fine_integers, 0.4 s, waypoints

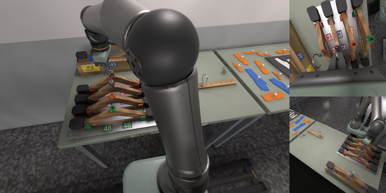R 489 231 226, 0 0 -100, -98 20 0, 7. Base. Camera 7 138 627, 61 -10 -79, -16 -99 0
48884,23063,22576,-19922,24277,37,668,0,0,0

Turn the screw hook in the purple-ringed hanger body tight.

48889,23076,22556,-19796,24361,20,3168,-1,-55,0
